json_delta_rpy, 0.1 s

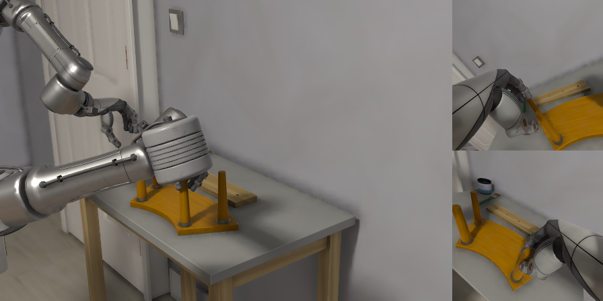R 576 -115 135, -7 30 -95, 97 23 0, 13, tips 16 37 134, 25 66 136, 7 67 136, -11 60 132. L 520 78 225, 38 3 -92, -88 -30 -37, 47, tips 13 -19 134, 25 -83 136, 6 -82 135, -11 -83 131. Base. Camera -197 -1369 745, 55 76 -34, 81 -59 -2

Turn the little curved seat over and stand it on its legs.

{"right": {"position": {"x": 0.1, "y": 0.6, "z": 1.5}, "rotation": {"roll": -0.2, "pitch": 0.0, "yaw": 0.0}, "grip": 0.00, "thumb": {"thumb_x": -0.8, "thumb_y": -3.1, "thumb_z": 1.0}, "index": {"index_x": 0.5, "index_y": 1.9, "index_z": 0.2}}, "left": {"position": {"x": 1.0, "y": -3.1, "z": -0.3}, "rotation": {"roll": -0.3, "pitch": -2.1, "yaw": 1.0}}}
